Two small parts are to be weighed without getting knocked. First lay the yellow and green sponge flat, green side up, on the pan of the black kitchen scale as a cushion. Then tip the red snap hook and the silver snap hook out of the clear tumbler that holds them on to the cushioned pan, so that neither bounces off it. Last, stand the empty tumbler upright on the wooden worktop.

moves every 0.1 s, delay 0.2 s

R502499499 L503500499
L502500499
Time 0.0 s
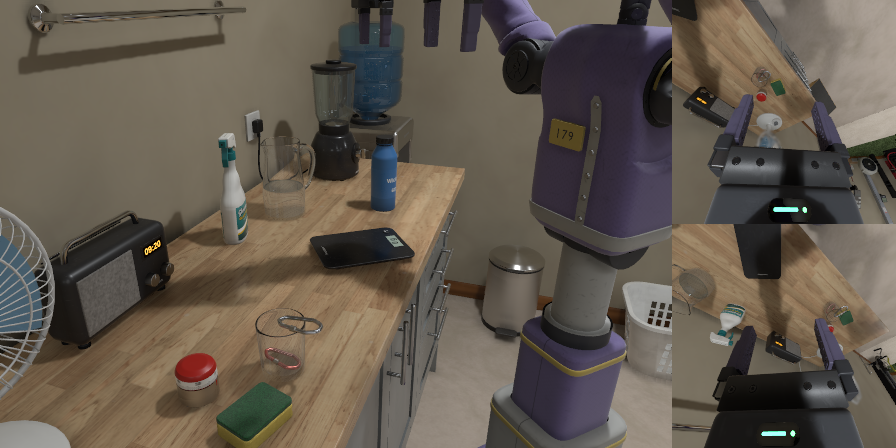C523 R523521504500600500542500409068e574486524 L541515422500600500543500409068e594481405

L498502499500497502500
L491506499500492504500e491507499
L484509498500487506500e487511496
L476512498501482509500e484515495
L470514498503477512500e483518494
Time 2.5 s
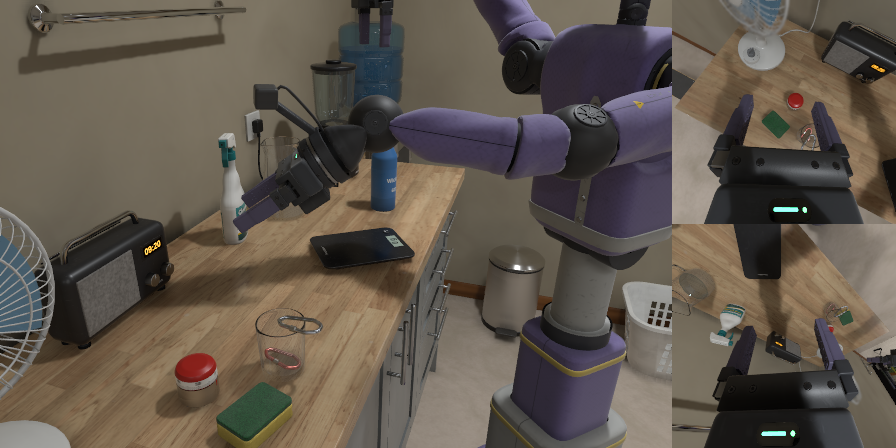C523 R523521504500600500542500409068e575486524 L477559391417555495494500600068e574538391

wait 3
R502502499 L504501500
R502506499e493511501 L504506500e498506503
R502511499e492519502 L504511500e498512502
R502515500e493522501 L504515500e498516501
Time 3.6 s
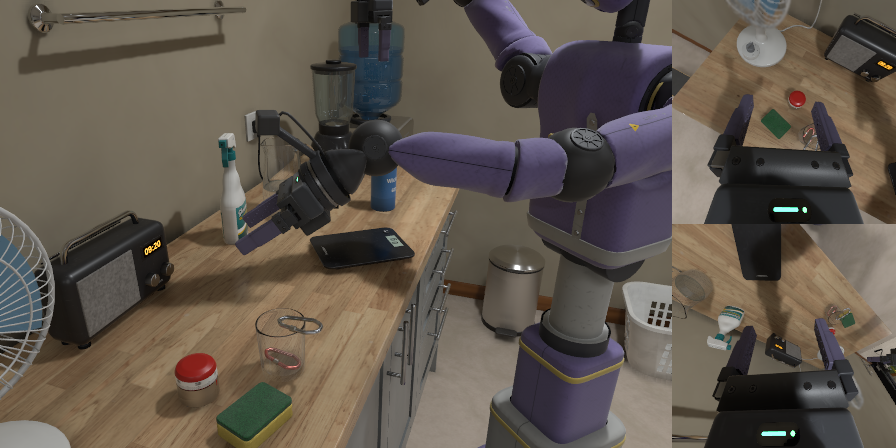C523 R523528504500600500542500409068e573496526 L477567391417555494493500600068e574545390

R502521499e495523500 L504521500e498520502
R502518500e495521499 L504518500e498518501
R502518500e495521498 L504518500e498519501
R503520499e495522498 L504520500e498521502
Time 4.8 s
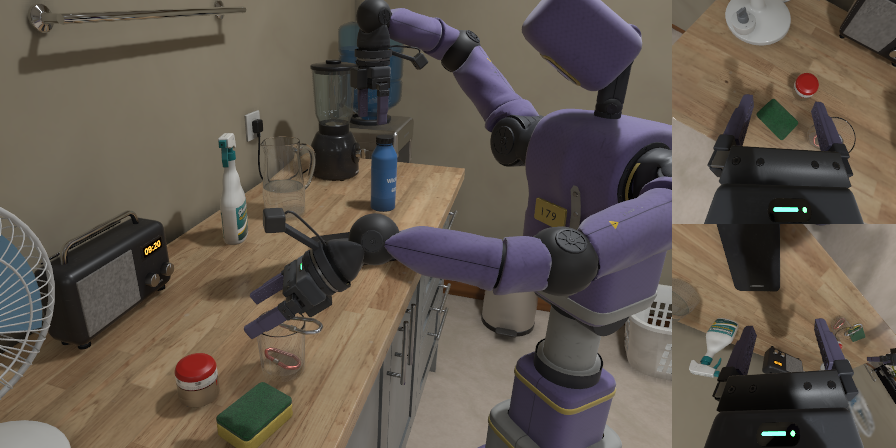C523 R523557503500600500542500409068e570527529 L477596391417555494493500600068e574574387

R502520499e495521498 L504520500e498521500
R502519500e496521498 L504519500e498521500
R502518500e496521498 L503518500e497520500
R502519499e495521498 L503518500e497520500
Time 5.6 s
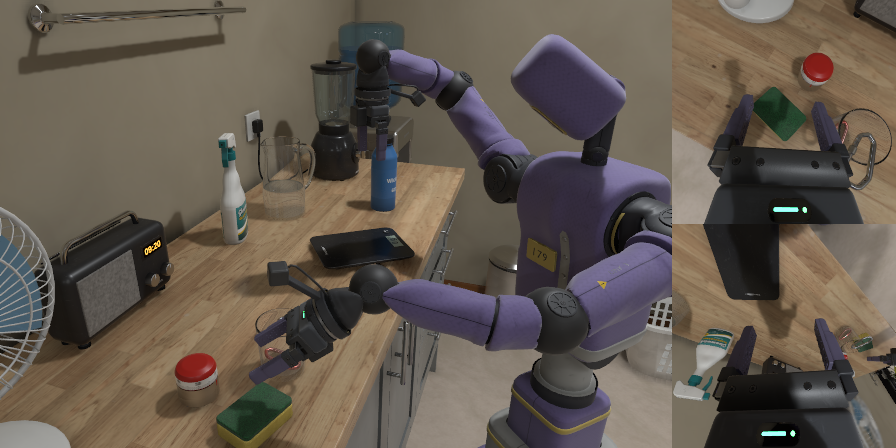C523 R523576503500600500542500409068e569550530 L478615391417555494493500600068e573595384

R502513500e496518496 L503512499e497519500
R503509500e496513497 L502508500e497513501
R503504500e497507498 Le498506502
L503500501
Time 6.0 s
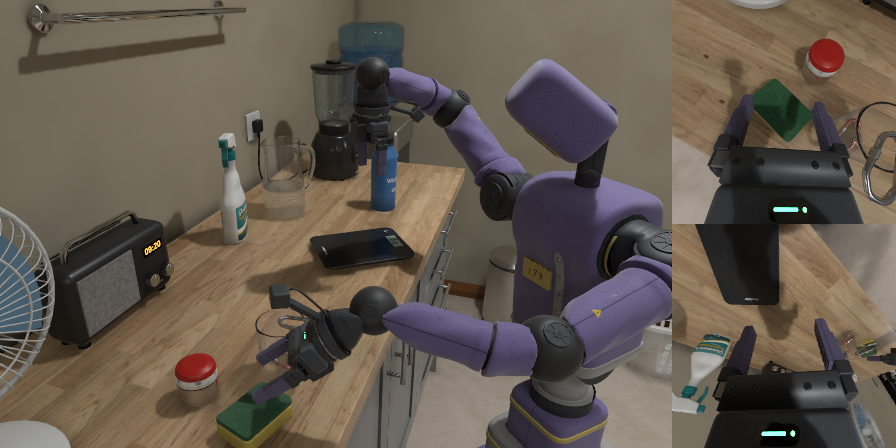C523 R523582504500600500542500409068e568556529 L478621391417555494493500600068e573602383

hold
hold
hold
L502501500501500500472
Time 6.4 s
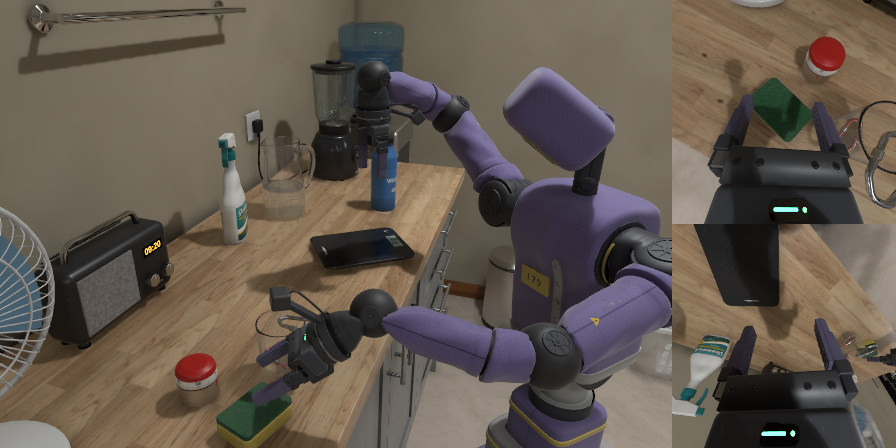C523 R523583504500600500542500409068e568558529 L478622391416555494493500600068e573604383

R502500499 L500506499
L499512499
L498516499
L498516499500499501500
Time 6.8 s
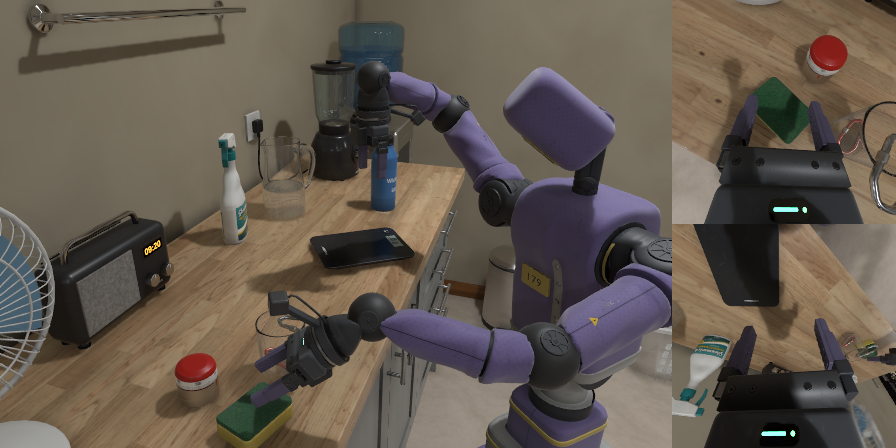C523 R523583504500600500542500409068e568558529 L477625391417555495494500600044e572605384

L498514499
R500502499499500501500 L500512499
R493511497495500504500e498504502 L501509500
R485520495490499507500e497511507 L502506500500501500500
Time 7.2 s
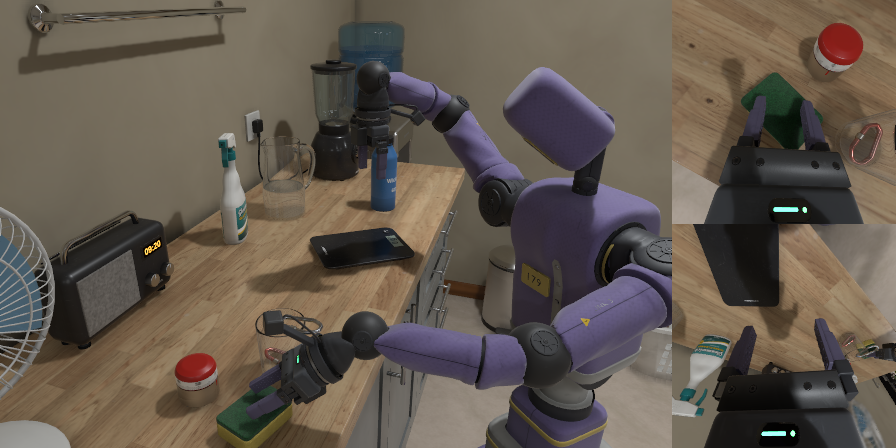C523 R523583504500600500542500409068e568558529 L475631390416554494493499600040e571606386

R482522493488493509500 L505503499500503500500
R483520490489487510500 L508502498500505500500
R485519485490483512500 L510501497500507500500
R487518482490480514500 L511501497500509500500
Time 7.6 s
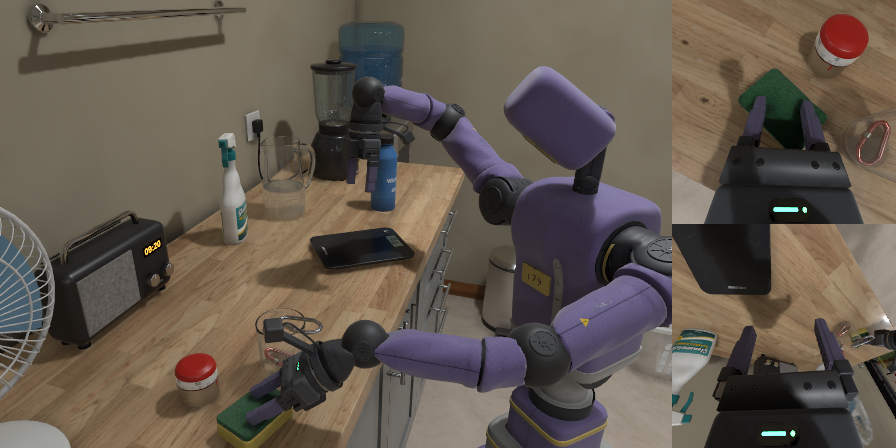C523 R516591501491598485549492413068e567564533 L475633390416554497496500600040e571607387

R489516479490479516500 L513500496500511500500
R490514476491480517500 L514500496500512500500
R492512473493480517500 L515501496500513499500
R495509471494481518500e484543494 L514501496500513499500
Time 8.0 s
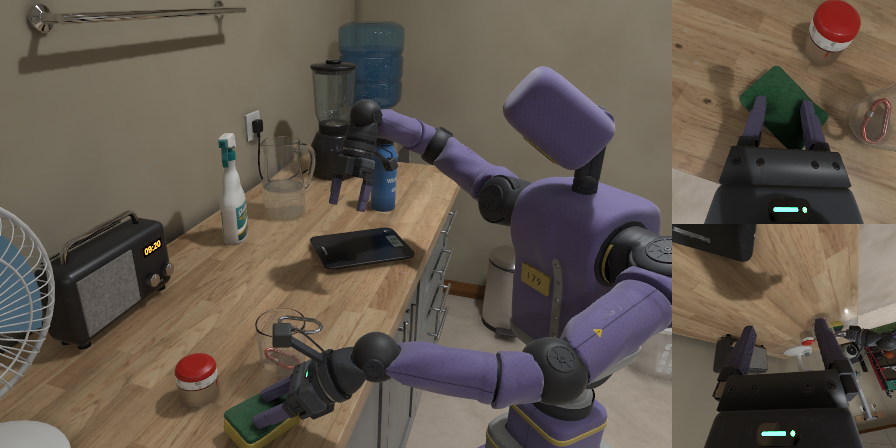C523 R509599493477591466574494433068e564578537 L479633389416553509510500599040e575609381

R498507468495481519500e487541493 L513500497500512500500
R499507466496481520500 L512500497500510500500
R500505464497482521500 L511500497500508499500
R502504462499483521500 L510499497500507499500
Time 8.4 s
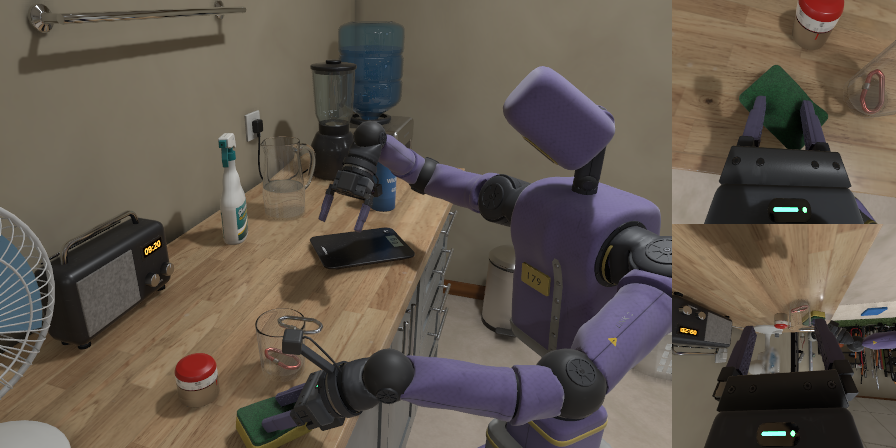C523 R506604478464578449590515460068e557597534 L484633388419553525529500596040e579610376

R504502460501483521500 L510491498
R505500458502483521500 L511483497
R506499456503484522500 L518478493500497500500
R507499455504485522500 L526477488500493500528
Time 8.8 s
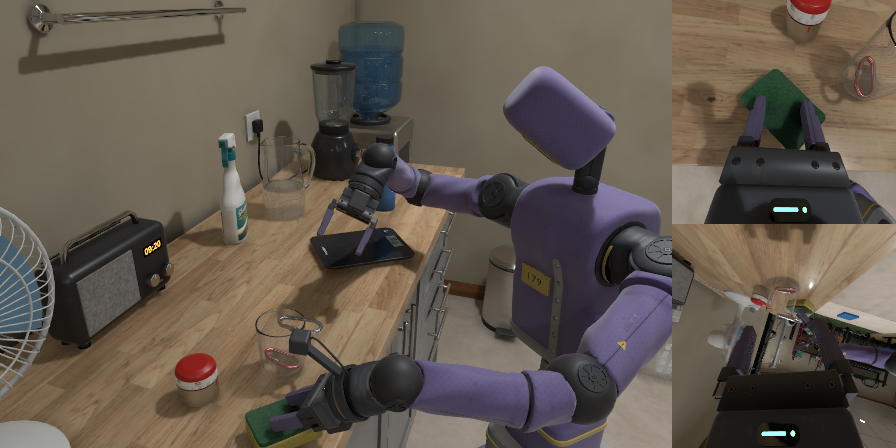C523 R506605462457568440589541481068e554601532 L486630386421554530535499594040e580609374

R508498454507485522500 L535479483500490500500
R508497454509486522500 L541480479500489500500
R508498454510486522500 L546482475500488500500
R508499455512487521500 L548484473501488500500
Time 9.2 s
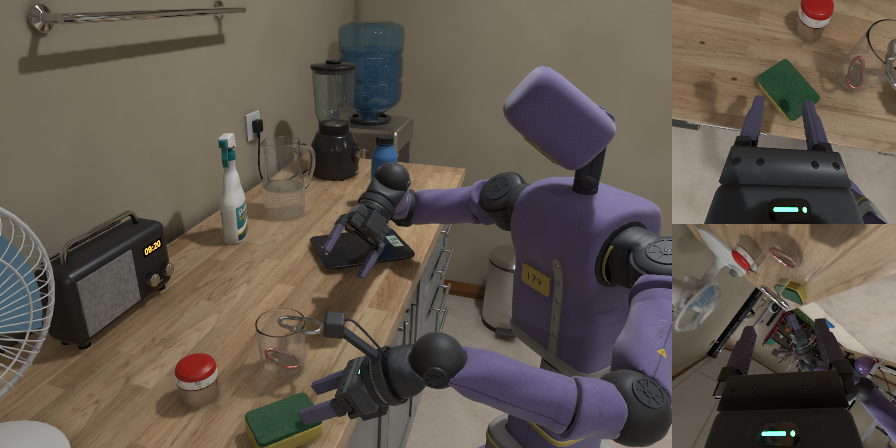C523 R508604440450557435569571509068e542610516 L501620379418554518522500598058e594607361

R507500456514488520500 L547486474501488499500
R507500458515488519500 L545489475500489499500
R506501461516488518500 L539491478500490500500
R504503464517488517500 L534493482500491500500
